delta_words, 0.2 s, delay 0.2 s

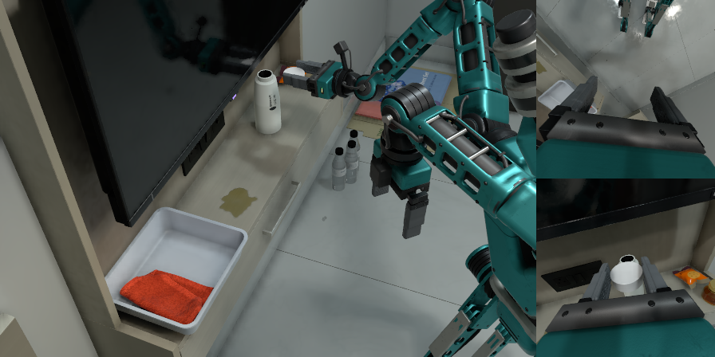R 17 932 1354, -83 12 55, 55 0 83, 54. L 169 789 741, 0 100 0, 36 0 -93, 94. Camera 1946, -4 69 72, 100 5 0

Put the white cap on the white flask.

R left 47 down 7 away 30 tipaway 5 tipleft 8 close 12 L right 0
